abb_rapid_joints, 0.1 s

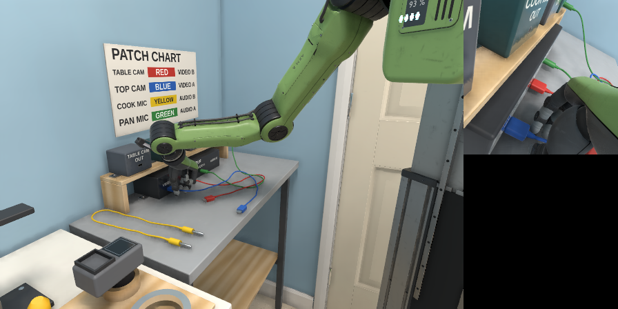R joints 10 33 76 -107 130, 382 -507 826, 11 -10 -99, -76 -65 -2, 13, tips 15 33 124, 24 60 125, 6 63 125, -10 40 62. Torso joints 781. Base. Camera 506 273 1174, -34 -89 -29, -93 36 -1
MoveAbsJ [10.4,33.1,76.4,-106.7,130.3], vmax, fine, tool0;
g_MoveTo 13.1;
Set_thumb [14.8,33.4,123.9];
Set_index [24.1,60.3,124.9];
Set_middle [6.3,62.6,124.6];
Set_ring [-9.7,39.7,62.4];
Set_torso [780.8];
Set_base [0.0,0.0,0.0];

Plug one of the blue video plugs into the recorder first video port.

MoveAbsJ [9.3,33.6,79.9,-109.6,130.3], vmax, fine, tool0;
g_MoveTo 36.7;
Set_thumb [15.4,20.2,124.4];
Set_index [23.1,71.6,124.8];
Set_middle [6.5,71.9,125.2];
Set_ring [-9.7,40.0,65.4];
Set_base [-0.1,0.0,0.0];
